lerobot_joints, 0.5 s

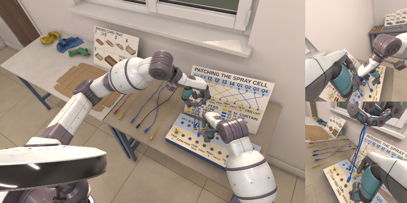R joints 62 44 -30 120 62 -79 23, 651 -135 185, -13 22 -97, 87 49 -1, 19, tips 24 30 133, 25 85 135, 9 54 93. L joints 98 28 -55 111 71 -81 36, 661 -86 356, -16 -18 -97, -74 67 0, 0, tips 24 -49 134, 28 -65 136, 9 -54 85. Torso joints 423. Base. Camera 165 -299 1084, 46 43 -78, 54 -83 -14
{"right_j1.pos": 61.9, "right_j2.pos": 44.0, "right_j3.pos": -29.6, "right_j4.pos": 119.9, "right_j5.pos": 61.8, "right_j6.pos": -78.8, "right_j7.pos": 23.2, "right_grip.pos": 16, "right_thumb_x.pos": 23.9, "right_thumb_y.pos": 30.3, "right_thumb_z.pos": 133.4, "right_index_x.pos": 25.4, "right_index_y.pos": 85.5, "right_index_z.pos": 134.7, "right_middle_x.pos": 8.7, "right_middle_y.pos": 54.3, "right_middle_z.pos": 92.6, "left_j1.pos": 98.5, "left_j2.pos": 28.2, "left_j3.pos": -55.0, "left_j4.pos": 111.3, "left_j5.pos": 71.2, "left_j6.pos": -81.3, "left_j7.pos": 36.0, "left_grip.pos": 0, "left_thumb_x.pos": 24.3, "left_thumb_y.pos": -49.3, "left_thumb_z.pos": 134.0, "left_index_x.pos": 28.1, "left_index_y.pos": -65.4, "left_index_z.pos": 135.7, "left_middle_x.pos": 8.9, "left_middle_y.pos": -54.2, "left_middle_z.pos": 85.4, "t1.pos": 423.2, "forward.pos": 0.0, "left.pos": 0.0, "turn_left.pos": 0.0}

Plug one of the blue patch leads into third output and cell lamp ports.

{"right_j1.pos": 61.6, "right_j2.pos": 43.8, "right_j3.pos": -29.5, "right_j4.pos": 120.3, "right_j5.pos": 62.0, "right_j6.pos": -78.7, "right_j7.pos": 23.8, "right_grip.pos": 11, "right_thumb_x.pos": 23.9, "right_thumb_y.pos": 35.3, "right_thumb_z.pos": 133.4, "right_index_x.pos": 25.4, "right_index_y.pos": 81.5, "right_index_z.pos": 135.7, "right_middle_x.pos": 8.7, "right_middle_y.pos": 54.3, "right_middle_z.pos": 92.7, "left_j1.pos": 98.5, "left_j2.pos": 28.2, "left_j3.pos": -55.0, "left_j4.pos": 111.3, "left_j5.pos": 71.2, "left_j6.pos": -81.3, "left_j7.pos": 36.1, "left_grip.pos": 0, "left_thumb_x.pos": 24.3, "left_thumb_y.pos": -52.4, "left_thumb_z.pos": 132.1, "left_index_x.pos": 28.7, "left_index_y.pos": -62.3, "left_index_z.pos": 133.8, "left_middle_x.pos": 9.0, "left_middle_y.pos": -54.2, "left_middle_z.pos": 84.6, "t1.pos": 423.2, "forward.pos": -0.2, "left.pos": 0.0, "turn_left.pos": 0.0}
